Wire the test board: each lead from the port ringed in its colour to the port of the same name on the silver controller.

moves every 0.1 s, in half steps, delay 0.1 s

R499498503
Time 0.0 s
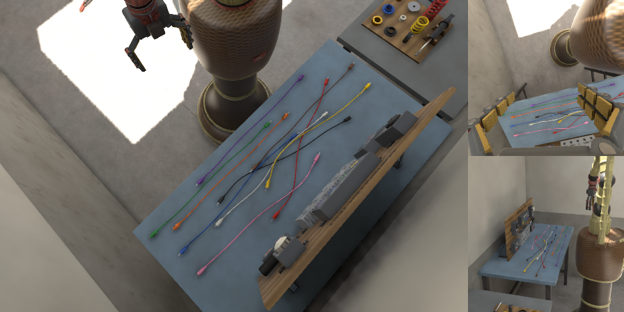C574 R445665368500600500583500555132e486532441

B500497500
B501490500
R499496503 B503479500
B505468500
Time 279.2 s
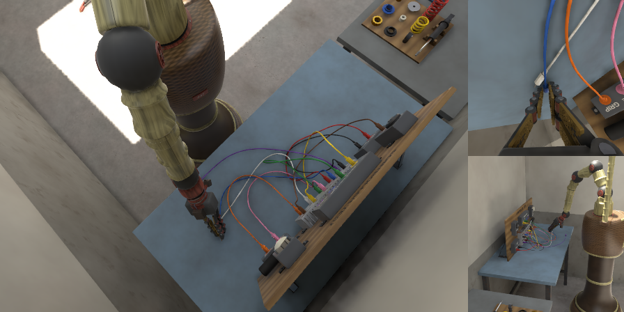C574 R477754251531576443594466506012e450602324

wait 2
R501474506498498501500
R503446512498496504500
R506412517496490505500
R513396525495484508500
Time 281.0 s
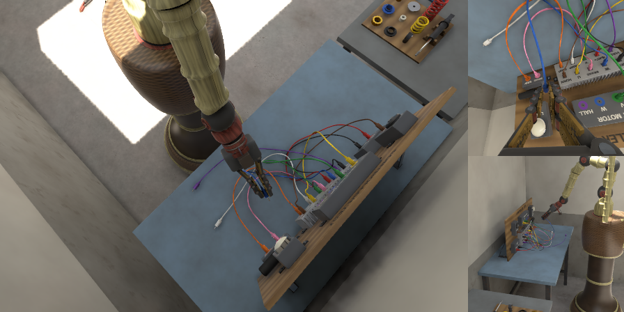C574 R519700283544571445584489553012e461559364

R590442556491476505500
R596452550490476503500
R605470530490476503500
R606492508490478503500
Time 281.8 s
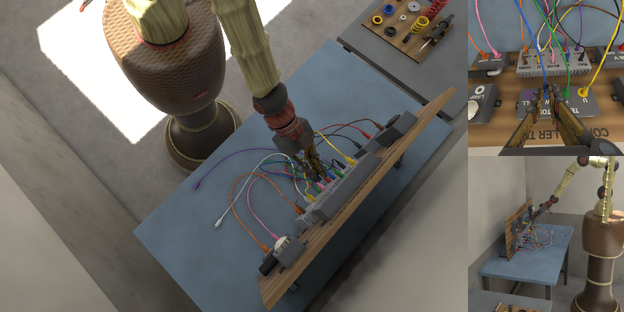C574 R554695290552569450570499572012e473560367

R495496503
hold
hold
hold
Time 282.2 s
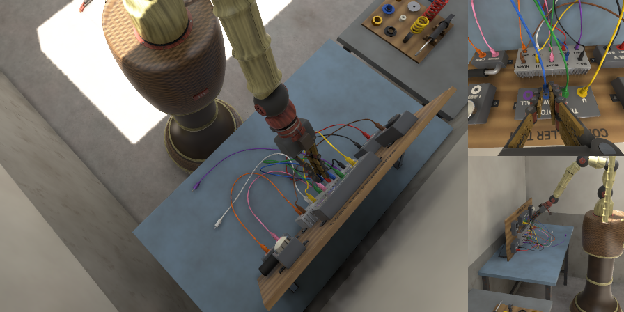C574 R553694290553569450569499572012e473561367

hold
R496496498
hold
hold
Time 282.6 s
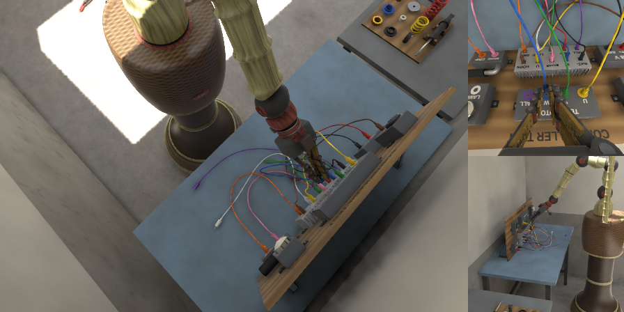C574 R553694290553569450569499572012e473561367

hold
hold
hold
R505496492
R512496486
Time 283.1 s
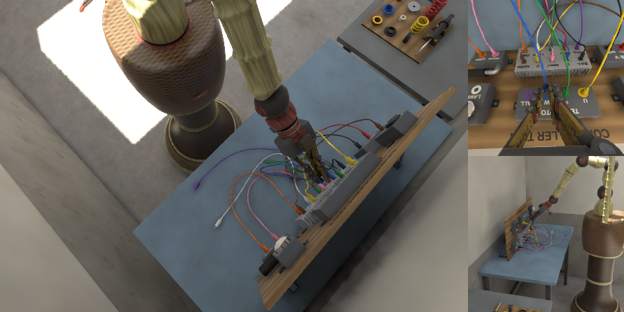C574 R553695290553569450569499572012e473561367

R516496483
R513494487
R510494489
R510492489
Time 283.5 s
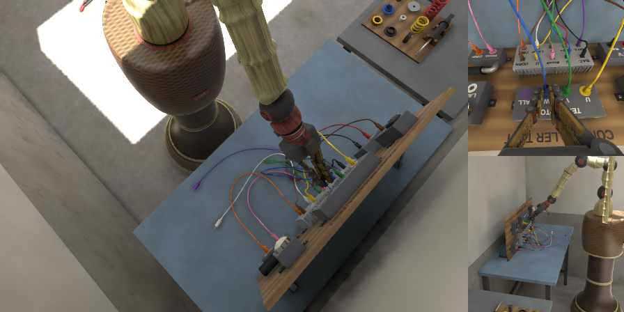C574 R557695287552569450569499572012e475562365

R505494492
hold
hold
R499494498
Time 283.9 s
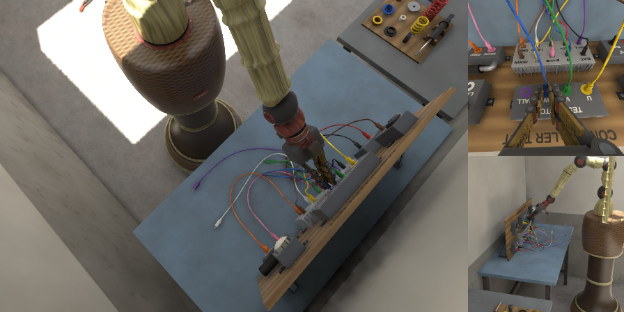C574 R558694286552569450569499572012e476562365

hold
R499494498493500492500
R497496499483500480500
R497498499475502473500
R497496499473502472500
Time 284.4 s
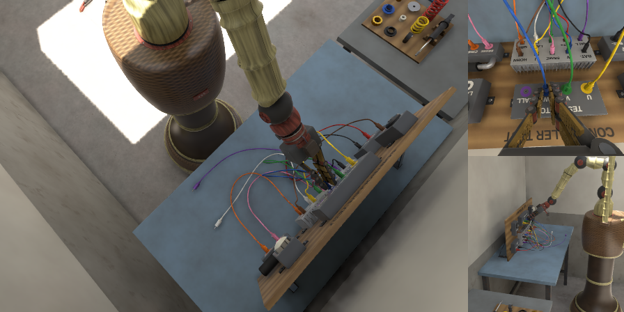C574 R558695285559558444569498572012e476566365

R501490495480502479500
R507484489
R512484486
R514486485
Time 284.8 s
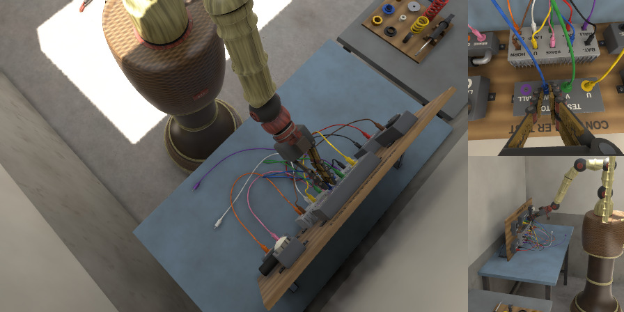C574 R558695285563549440570498572012e476570364

R514490485
R512492486
R510494489
R503496493
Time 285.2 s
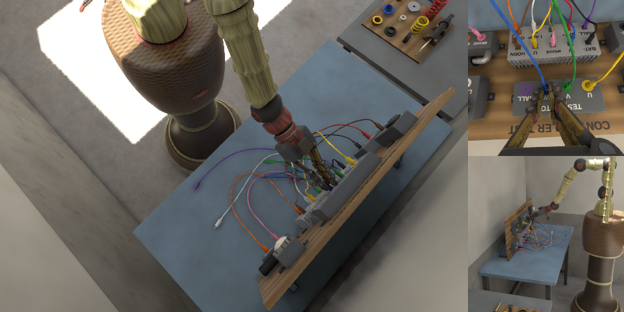C574 R558695285563549440570498571012e477571364

R497496499
R495498503
R491498505
hold
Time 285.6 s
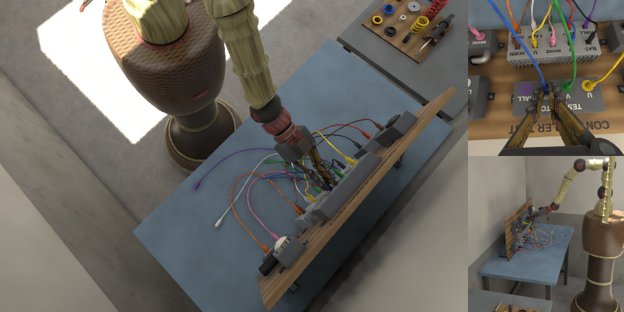C574 R558695285564547439570498572012e476571364

Re509500488
R493498504500500500500
hold
hold
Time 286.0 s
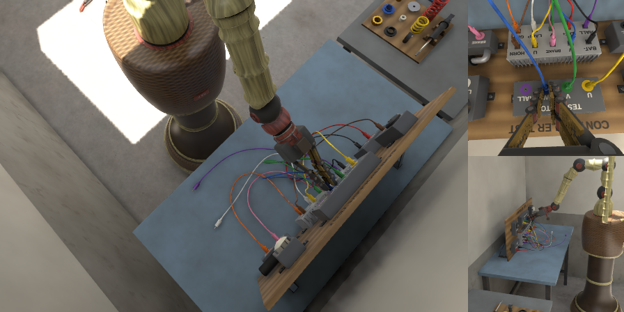C574 R558695285564547439570498572012e477570364

R493498504501500502512
hold
hold
hold
hold
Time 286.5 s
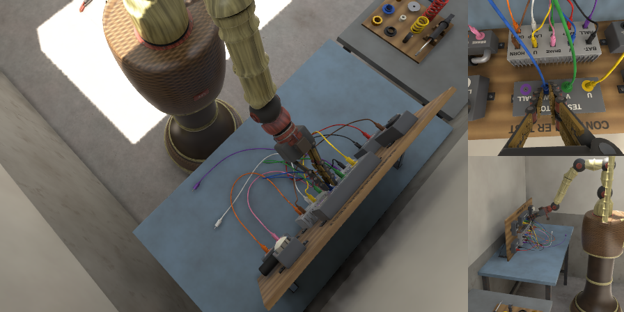C574 R558695285564548439570498572017e477570364

hold
R495496503
R479488520
R457478538
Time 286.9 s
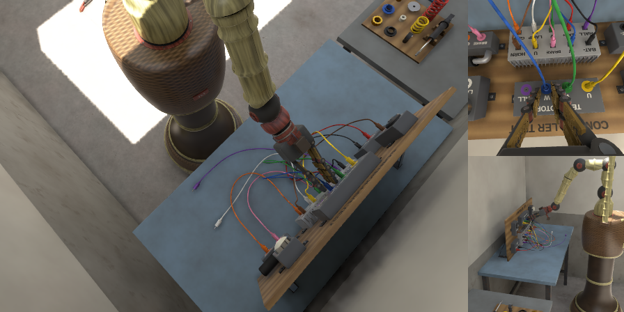C574 R557695286563548439570498572024e476569365

R436468553501506497500
R424460556502514496500
R418454545504524495500
R416456527505534497500
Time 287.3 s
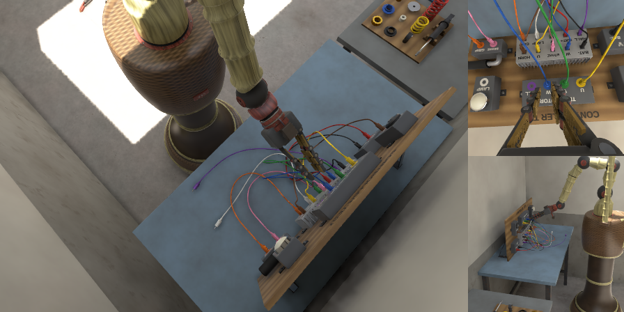C574 R545689296561547436574496567024e468560374

R414478505507538496500
R413504487507540496500
R415530472508540493500
R422546463508542493500
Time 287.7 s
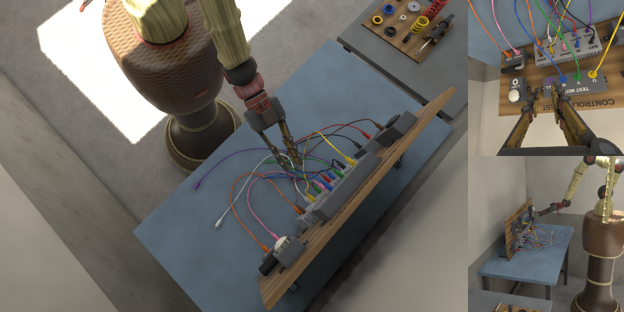C574 R528686296545549425588491547024e465557377

R428556462508542493500
R432560462508542493500e540538455
R432560462508540493500e546540444
R432562462508540493500e543540444
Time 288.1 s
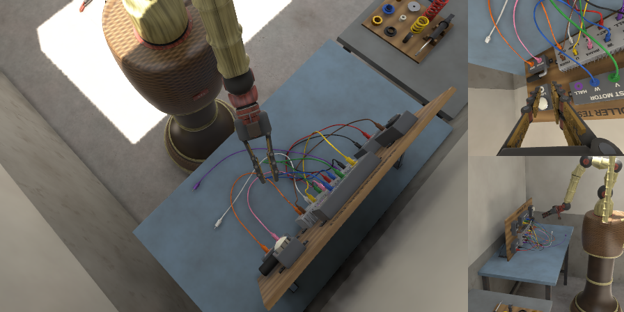C574 R515698288525552418597484520024e472564369

R431562460508540493500
R432564462509540492500
R433560459508540490500
R434562461507540489500
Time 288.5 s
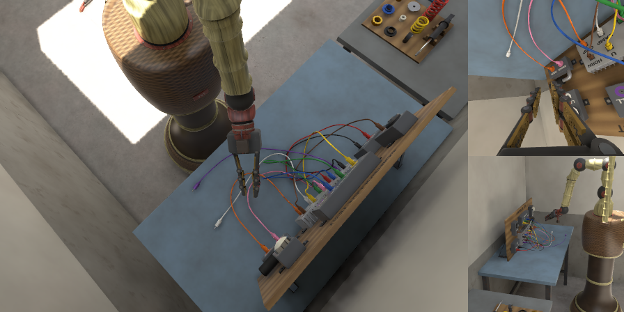C574 R502711280506556417598479493024e476573359

R433564459507540489500
R435564458507538489500
R436568459507538489500
R439572462508538486500
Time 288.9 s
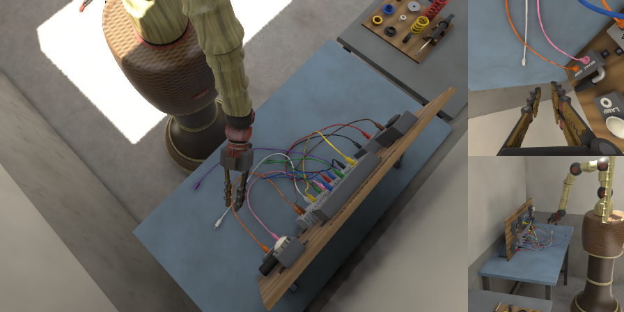C574 R489724271489560421590473467024e478583349

R445578463508538486500
R453578465505536485500
R465576472504528488500
R477566481502520492500
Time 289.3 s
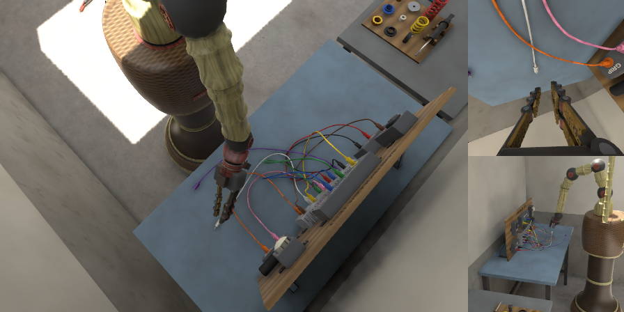C574 R479740264475565428576467444024e478596339

R488538491
R495512499
R500496500
hold
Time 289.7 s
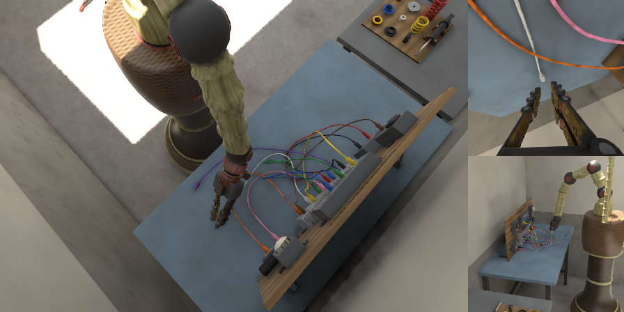C574 R477747261472566430572466439024e479601337

hold
hold
hold
R499496503
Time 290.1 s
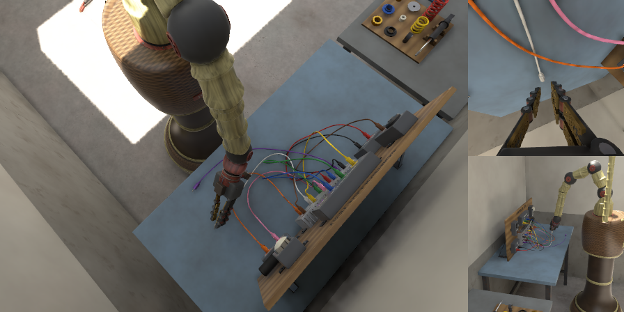C574 R477747261472566430572466439024e479601337

hold
hold
hold
R497502499502488499500
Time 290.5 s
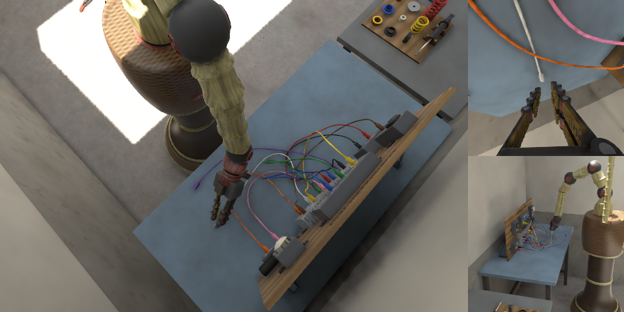C574 R478747262473566430572466439024e479601337

R497510499502478499500
R497518502500482500500
R498522504
R499524503
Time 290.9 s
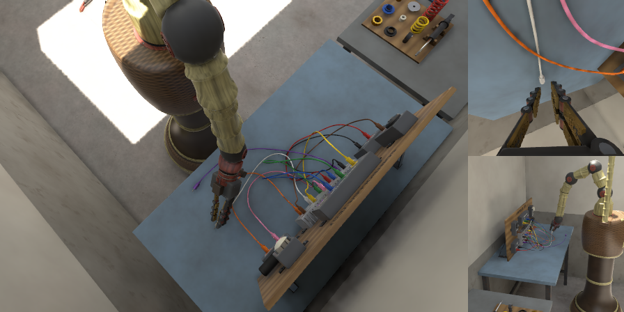C574 R477750262480566428577466447024e476603337

R498520501
R498516501
R497512502499500498476
R497508502
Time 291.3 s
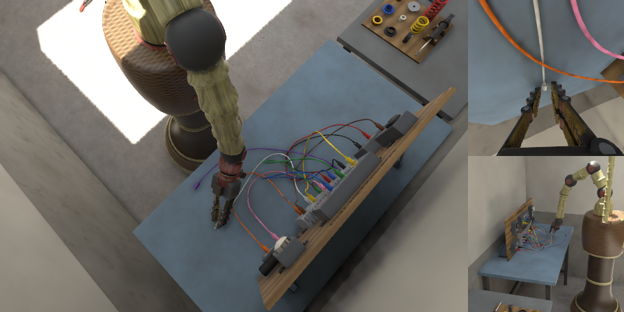C574 R478754262480566428578466447024e477607336

R498504501
hold
R500504500502498499500
hold
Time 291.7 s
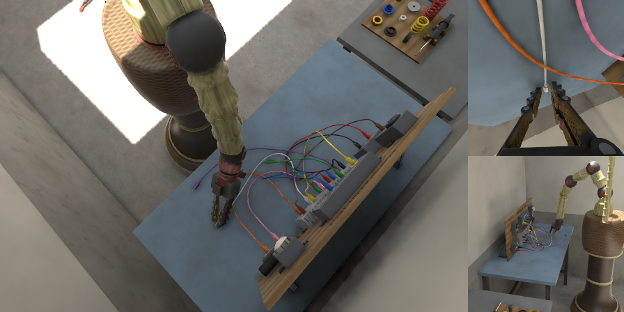C574 R477755262480566428578466447019e477608336

hold
hold
R499498503
R500480504501496502500
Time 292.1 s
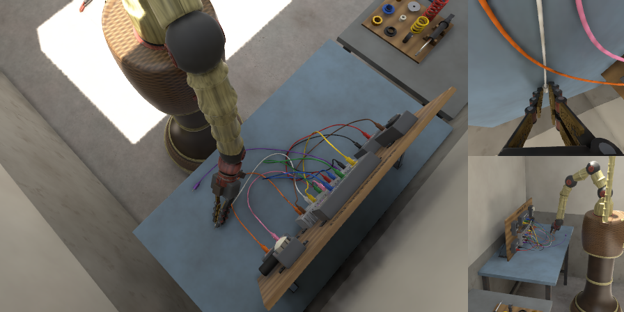C574 R477755262481566428578465447012e476608336

R502458508502490503500
R503436510502478503500
R503430510503468505500
R505430509504462507500
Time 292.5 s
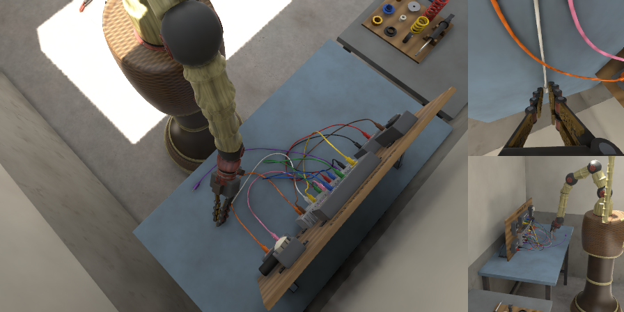C574 R479747263487567427584468455012e472597339

R511432503503462510500e462442526
R516434500503462510500
R522434498502462511500
R525434499501462509500
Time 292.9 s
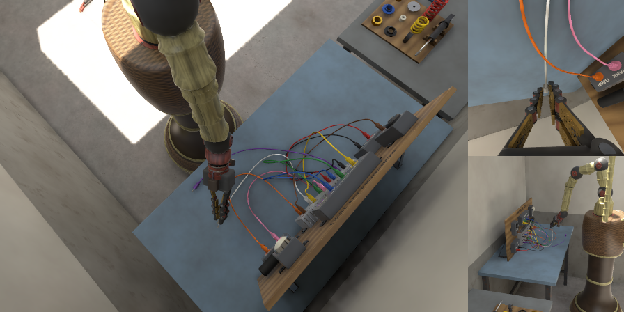C574 R481733264502568427594474479012e465585344

R527434498501462509500
R527436495501462509500
R529436494501462509500
R532438495500462507500
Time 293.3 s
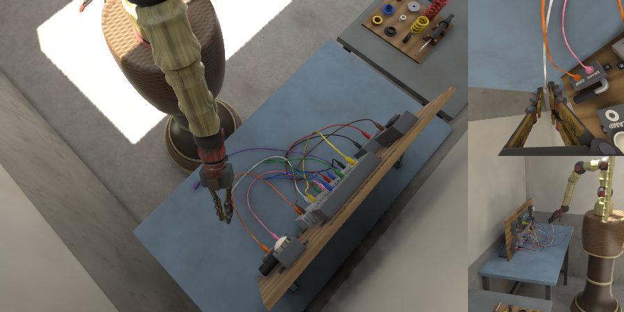C574 R487721263516569429598481504012e459575349

R534438494498462508500
R534438494498460508500
R535438493498460508500
R537440492497462507500
